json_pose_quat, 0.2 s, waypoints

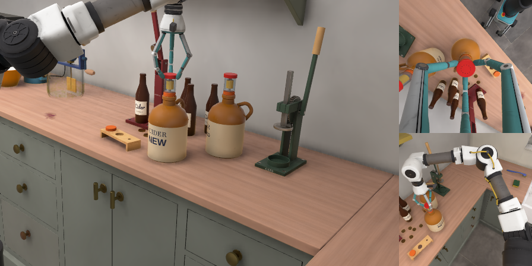R 552 -357 296, 1 0 -100, 16 99 1, 42, tips 0 -27 198, 25 14 198, -23 13 198. Camera -819 -858 598, 91 26 -33, 29 -95 7
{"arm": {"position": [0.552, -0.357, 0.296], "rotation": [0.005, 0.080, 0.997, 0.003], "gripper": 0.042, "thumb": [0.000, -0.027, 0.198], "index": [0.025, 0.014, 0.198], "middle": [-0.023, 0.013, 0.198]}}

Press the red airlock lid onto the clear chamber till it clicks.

{"arm": {"position": [0.552, -0.359, 0.281], "rotation": [0.001, 0.080, 0.997, 0.002], "gripper": 0.027, "thumb": [0.000, 0.005, 0.187], "index": [-0.013, -0.008, 0.182], "middle": [0.014, -0.008, 0.182]}}
